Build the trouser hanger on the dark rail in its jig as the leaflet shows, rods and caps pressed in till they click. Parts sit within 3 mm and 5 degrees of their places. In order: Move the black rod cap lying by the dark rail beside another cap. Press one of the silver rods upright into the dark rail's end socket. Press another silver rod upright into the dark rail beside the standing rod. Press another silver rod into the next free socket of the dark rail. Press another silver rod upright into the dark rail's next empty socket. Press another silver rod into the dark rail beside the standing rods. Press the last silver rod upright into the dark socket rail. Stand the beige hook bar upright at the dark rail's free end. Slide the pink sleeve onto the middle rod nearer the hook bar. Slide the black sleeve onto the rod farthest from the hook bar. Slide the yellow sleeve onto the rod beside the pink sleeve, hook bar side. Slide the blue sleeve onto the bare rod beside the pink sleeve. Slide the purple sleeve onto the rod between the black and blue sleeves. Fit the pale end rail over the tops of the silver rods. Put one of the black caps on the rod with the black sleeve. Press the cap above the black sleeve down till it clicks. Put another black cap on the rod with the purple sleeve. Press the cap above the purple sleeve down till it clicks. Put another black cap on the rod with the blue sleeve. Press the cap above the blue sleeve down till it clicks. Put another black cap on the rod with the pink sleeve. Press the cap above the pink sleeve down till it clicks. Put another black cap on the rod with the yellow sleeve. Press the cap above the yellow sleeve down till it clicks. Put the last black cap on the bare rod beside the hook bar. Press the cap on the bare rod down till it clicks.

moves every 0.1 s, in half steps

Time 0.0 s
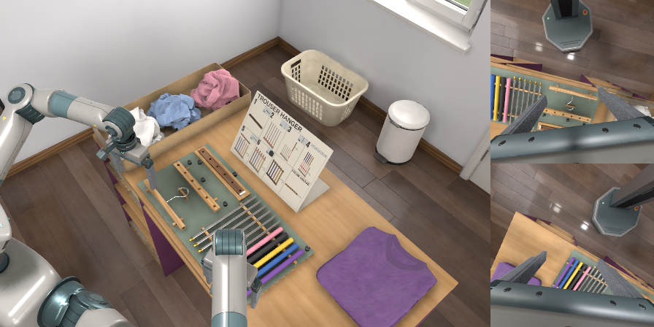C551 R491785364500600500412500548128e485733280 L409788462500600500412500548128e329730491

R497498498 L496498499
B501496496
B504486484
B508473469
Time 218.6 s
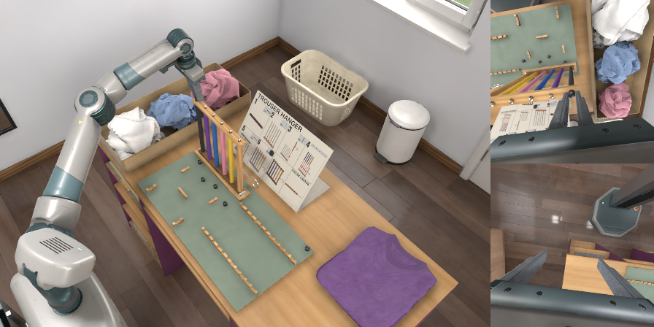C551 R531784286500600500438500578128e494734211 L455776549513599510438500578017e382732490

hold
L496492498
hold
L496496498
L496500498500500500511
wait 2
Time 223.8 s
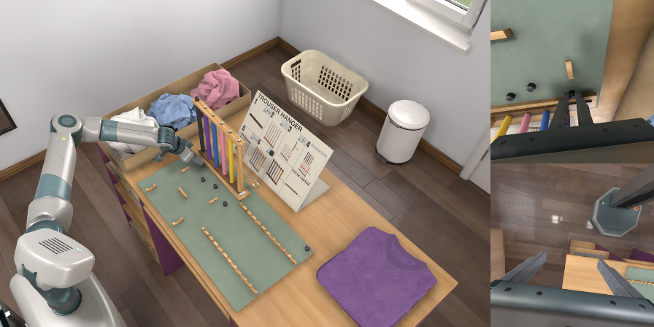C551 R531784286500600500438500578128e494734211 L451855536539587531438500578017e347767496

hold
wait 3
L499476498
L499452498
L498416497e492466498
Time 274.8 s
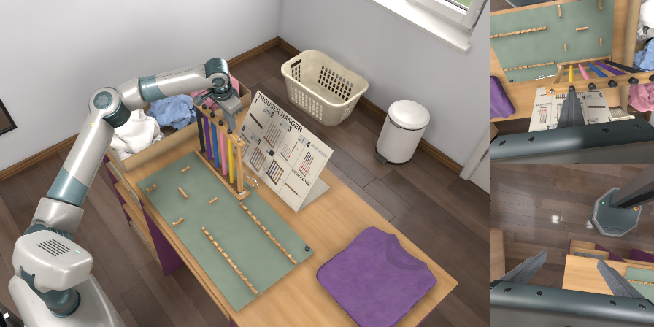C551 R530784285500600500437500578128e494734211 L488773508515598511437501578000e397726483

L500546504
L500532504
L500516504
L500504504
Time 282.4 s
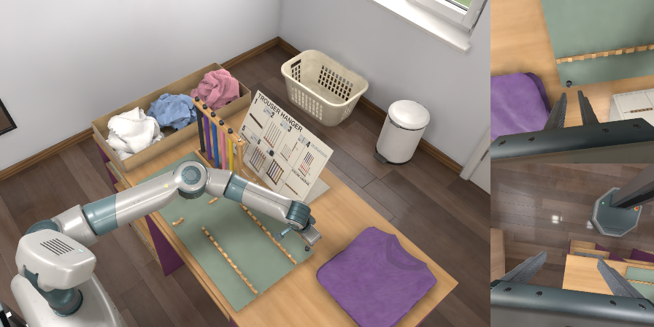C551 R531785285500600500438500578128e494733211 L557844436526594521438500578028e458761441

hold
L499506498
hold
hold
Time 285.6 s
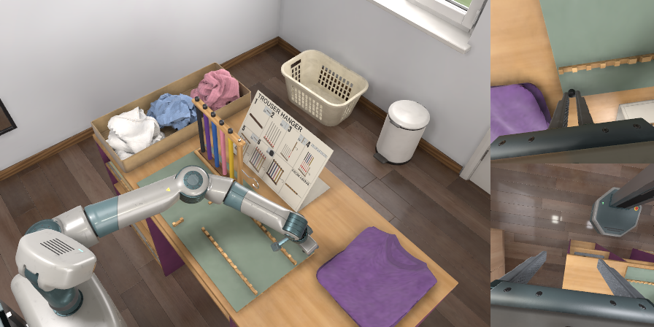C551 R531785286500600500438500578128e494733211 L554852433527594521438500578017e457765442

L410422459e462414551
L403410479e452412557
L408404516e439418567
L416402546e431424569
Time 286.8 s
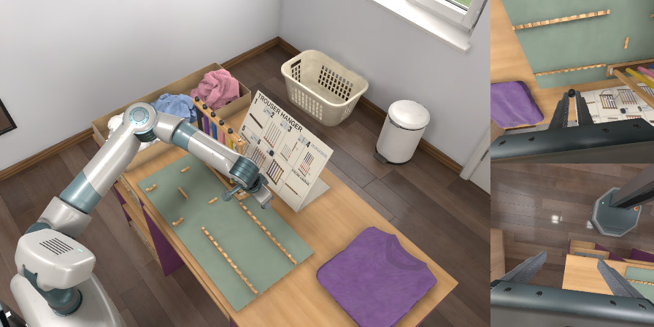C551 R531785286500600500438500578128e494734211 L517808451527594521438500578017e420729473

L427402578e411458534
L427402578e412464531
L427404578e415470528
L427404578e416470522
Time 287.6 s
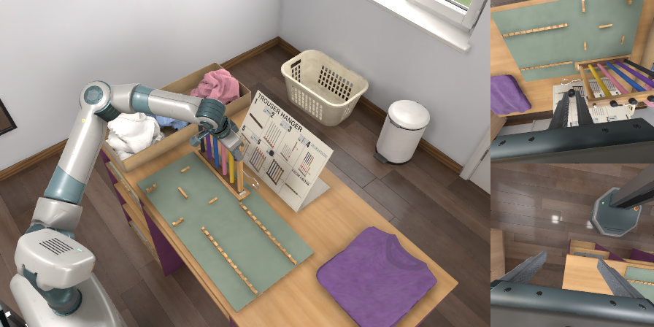C551 R531784285500600500438500578128e494734211 L492774479527594521438500578017e391718482

L487436599e489496501
L523468597e528508496
L538508575e542518497
L531536547
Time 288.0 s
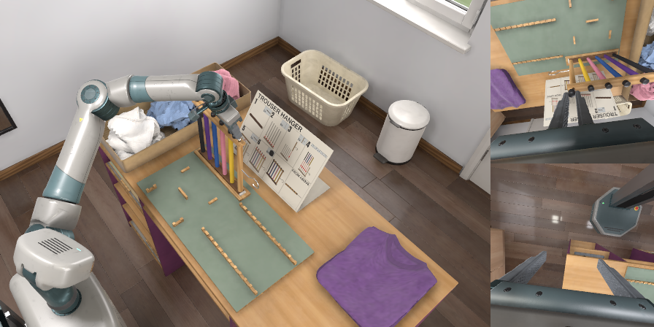C551 R531784286500600500438500578128e494734211 L493767495526594520438501578017e391718482

L516536521
L504520507
hold
hold
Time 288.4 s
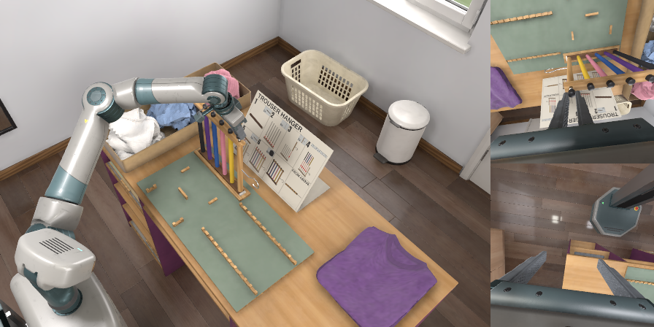C551 R531784286500600500438500578128e494734211 L495771498526594521437500578017e393721483

hold
hold
hold
hold
L497500499
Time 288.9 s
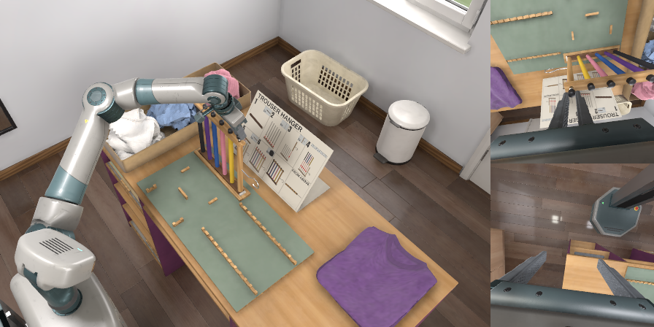C551 R531785286500600500438500578128e494734211 L495772498526594521437500578017e393721483

L497504499
L498510501
L498514501
L497516502
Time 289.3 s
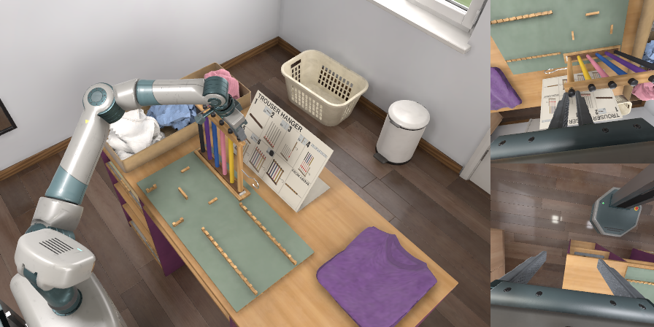C551 R531785286500600500438500578128e494734211 L496773498526594521437500578017e393722483

L496514500
L496510500
L497504499499500498510
L497502499499500498508
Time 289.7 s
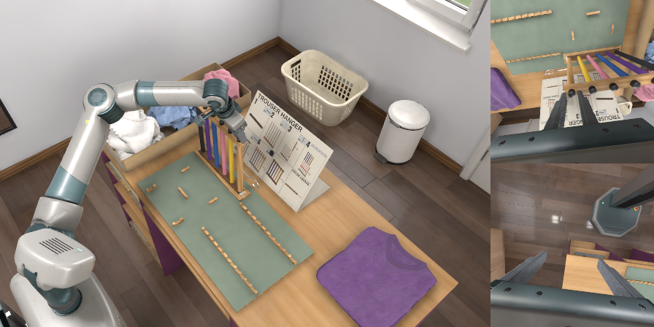C551 R531785286500600500438500578128e494734211 L496775498527594521438500578027e393723483

hold
L496498500500500500500
hold
hold
L497498499
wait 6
L497500499
hold
hold
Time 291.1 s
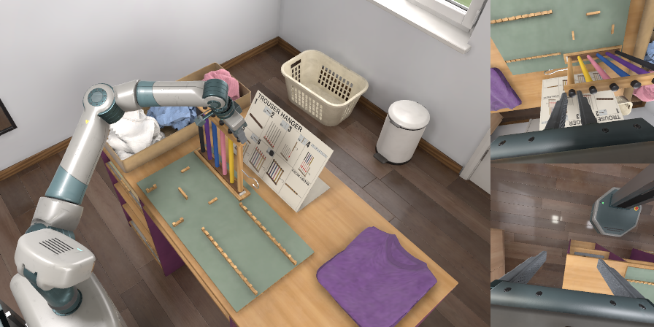C551 R531785286500600500438500578128e494734211 L496775498527594521438500578025e393723484

L497496502498500504500
L499492503493500508500
L500486504488500516500
L502482503485500518500
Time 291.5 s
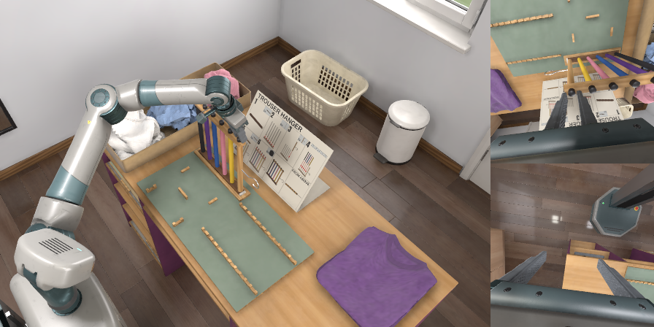C551 R531784286500600500438500578128e494734211 L496775498523596518438500578025e396723482

L502482503487500517500
L501486502489500513500
L498490501493500508500
hold
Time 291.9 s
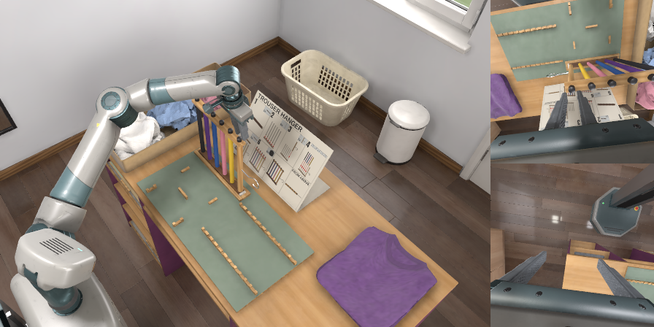C551 R531785286500600500438500578128e494734211 L497772498514598511438501578025e404723479

hold
hold
L496500500500500500475
hold
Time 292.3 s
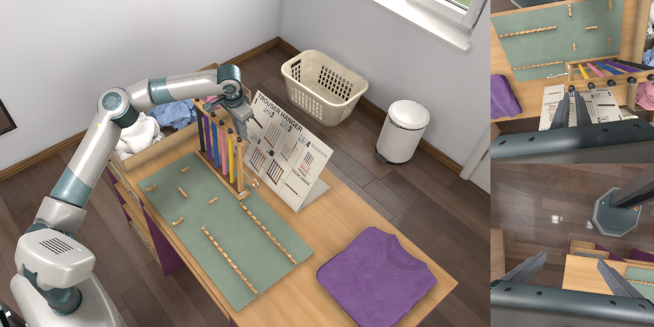C551 R531785286500600500438500578128e494734211 L496772498514599510437500578013e404722479

hold
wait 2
L497504499
L497510499
L497522499
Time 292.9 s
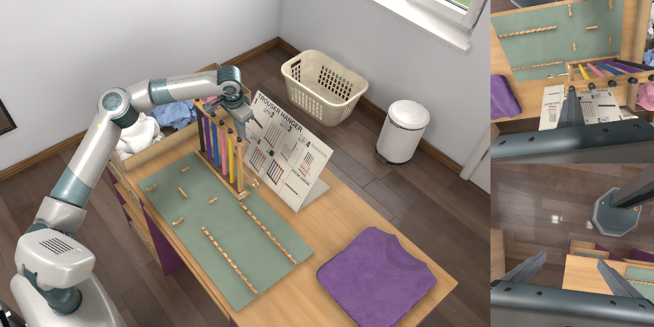C551 R531785285500600500438500578128e494734211 L497773498514599510437500578000e404723479

L497530502e500510504
L497540502
L497550502
L498550504
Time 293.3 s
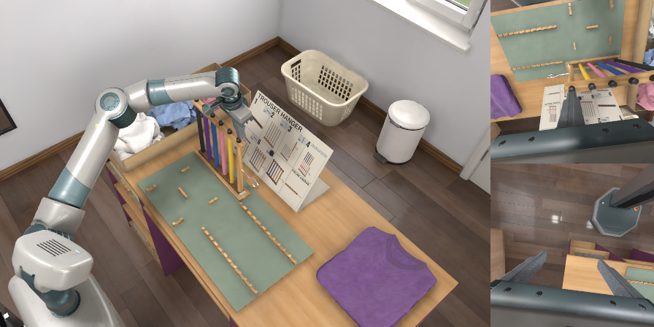C551 R530784285500600500438500578128e494734211 L496773498515598511437501578000e403723479

L500548504
L501534506
L501518506
L500504504
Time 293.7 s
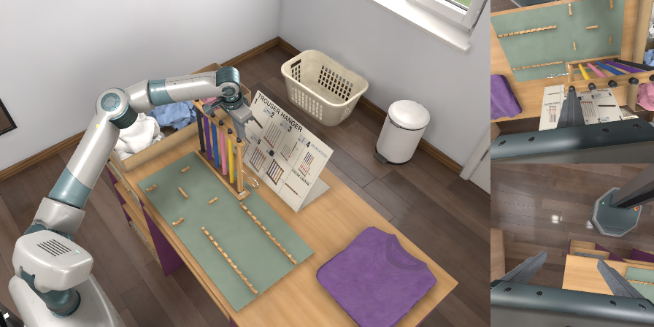C551 R531785285500600500438500578128e494734211 L496773498514598510437501578000e404723479

L499494503
L496492500
L495492498500500500526
hold
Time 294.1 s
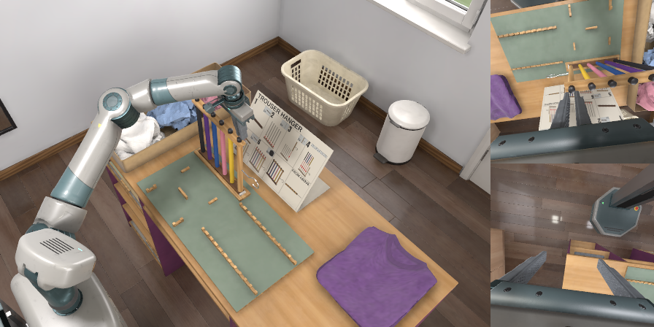C551 R531785286500600500438500578128e494734211 L497773498513599510437500578025e404723479

hold
hold
L497500502
L496508500
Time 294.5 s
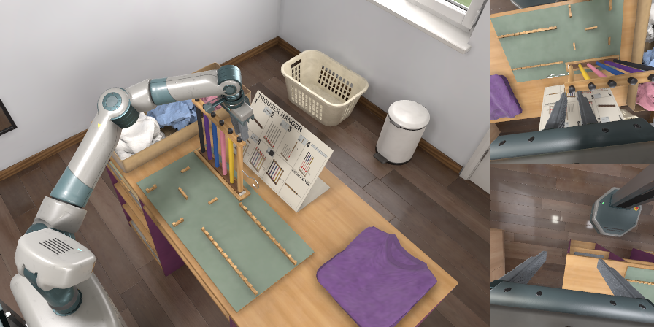C551 R531785285500600500438500578128e494734211 L496773498513599510437500578026e404722479

L492516498
L491520496
L491520496
hold
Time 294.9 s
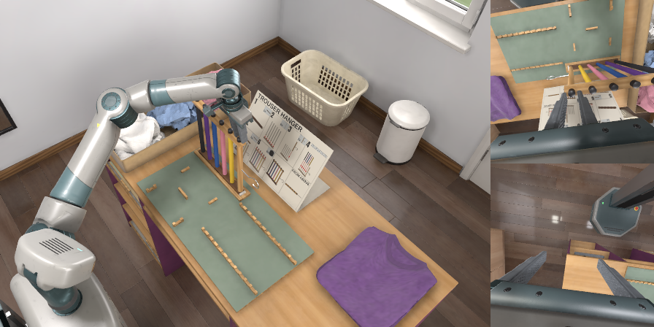C551 R531784286500600500438500578128e494734211 L496776498513599510437500578026e403724480

hold
hold
L497500499500500500474
hold
hold
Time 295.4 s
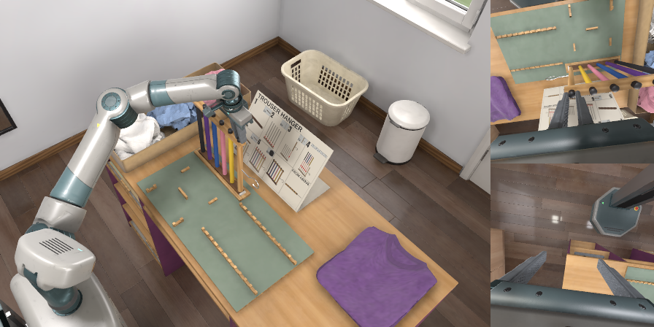C551 R531785286500600500438500578128e494734211 L495776498513599510437500578017e403724480

hold
L497498499
L497496499
L497492499
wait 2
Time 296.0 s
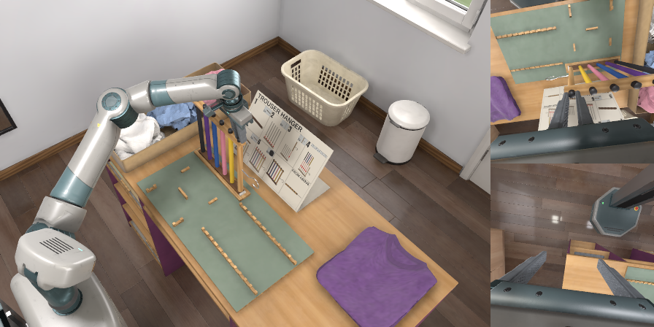C551 R531785286500600500438500578128e494734211 L496776498513599510437500578017e403724480

hold
L497496499
L497498499502500499511
L497500499
hold
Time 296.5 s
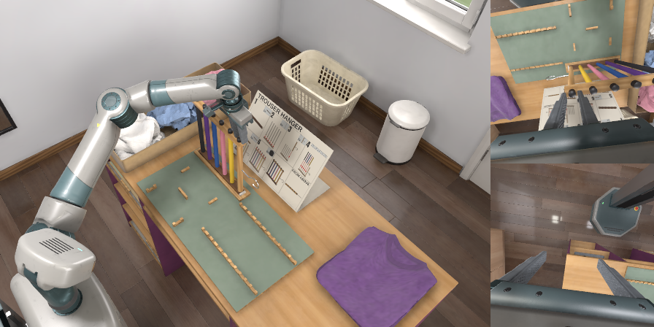C551 R531784285500600500438500578128e494734211 L496776497513599511438500578028e403724480

hold
hold
hold
hold
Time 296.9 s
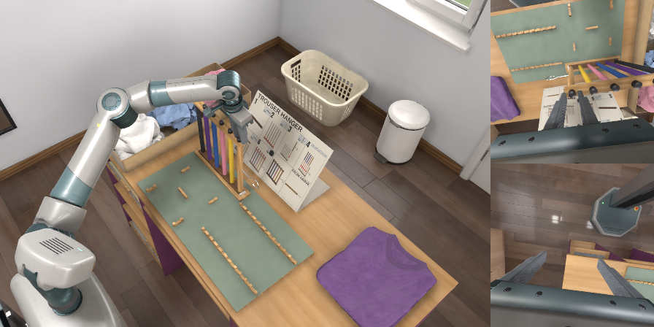C551 R531785286500600500438500578128e494734211 L496777498513599511437500578028e403724480

hold
L495482498e505488493
L492464498e503480489
L478440494e491470489
L460426490499500498540e476468495
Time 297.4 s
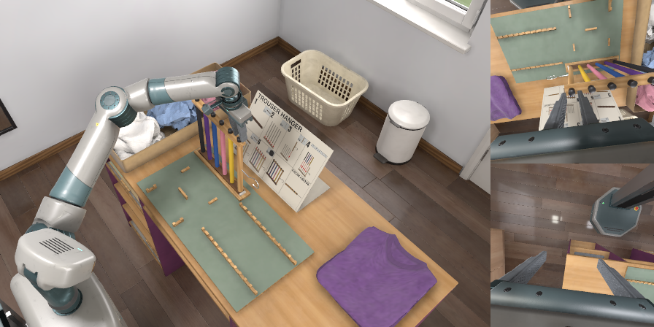C551 R531785286500600500438500578128e494734211 L495772497513599511437500578028e402721479

L431430488499500498540e446468506
L407442486500500500540
L394456487500500500540
L398464487498500501540
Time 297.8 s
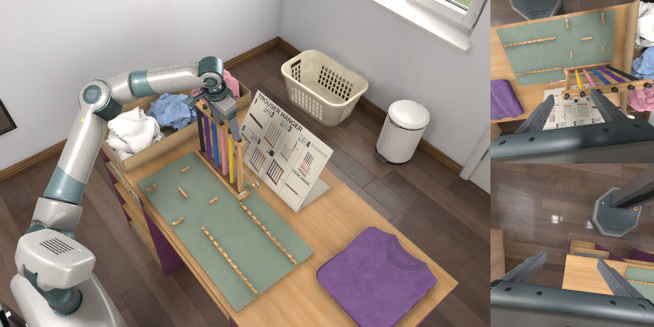C551 R531785285500600500438500578128e494734211 L484762495514598511437500578091e390716481

L416472490498500501521
L439480491
L465488495
hold
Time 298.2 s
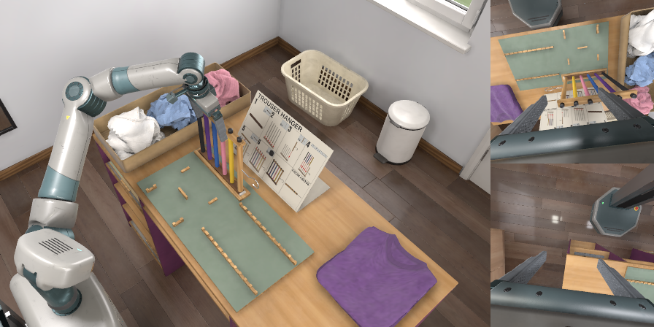C551 R531785286500600500438500578128e494734211 L471758494514598511437500578128e380716483

hold
hold
hold
hold
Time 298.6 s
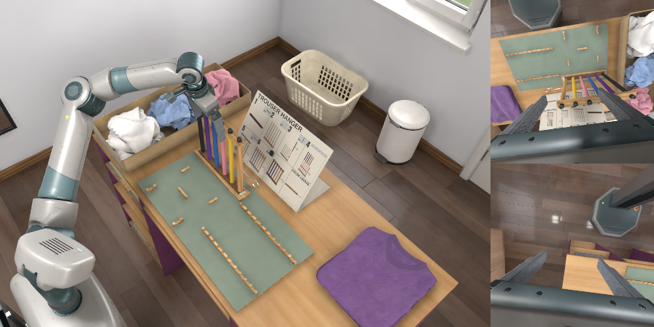C551 R531785286500600500438500578128e494734211 L470758493513599510437500578128e379716483

hold
hold
hold
hold
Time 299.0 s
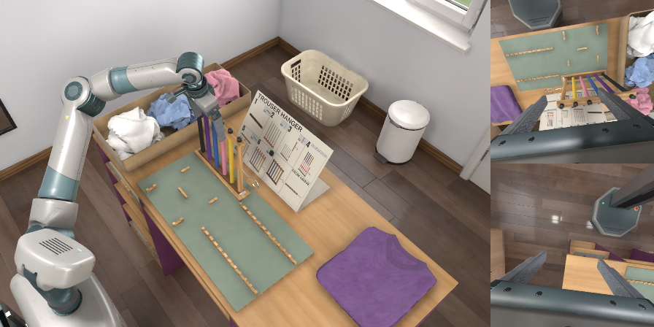C551 R531785286500600500438500578128e494734211 L470758493513599510437500578128e379716483

done
